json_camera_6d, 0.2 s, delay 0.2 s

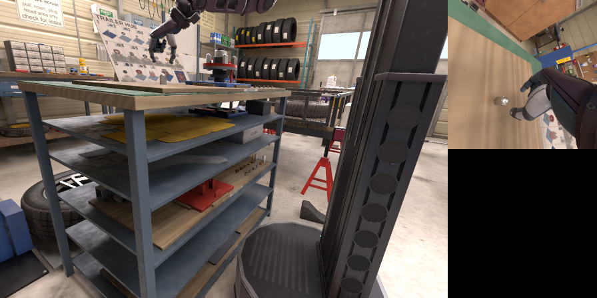R -195 -286 670, -14 81 57, -96 2 -26, 24, tips 12 14 104, 13 65 105, 5 36 62, -9 33 56, -18 33 50. Base. Camera 891, 5 -95 -30
{"arm": {"position": [-0.195, -0.286, 0.670], "rotation": [0.225, 0.589, -0.776, -0.965, 0.024, -0.262], "gripper": 0.024, "thumb": [0.012, 0.014, 0.104], "index": [0.013, 0.065, 0.105], "middle": [0.005, 0.036, 0.062], "ring": [-0.009, 0.033, 0.056], "little": [-0.018, 0.033, 0.050]}, "base": [0.000, 0.000, 0.000]}

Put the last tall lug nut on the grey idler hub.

{"arm": {"position": [-0.197, -0.296, 0.670], "rotation": [0.025, 0.385, -0.922, -0.998, -0.041, -0.044], "gripper": 0.024, "thumb": [0.012, 0.014, 0.104], "index": [0.013, 0.065, 0.105], "middle": [0.005, 0.036, 0.062], "ring": [-0.009, 0.033, 0.056], "little": [-0.018, 0.033, 0.050]}, "base": [0.000, 0.000, 0.000]}
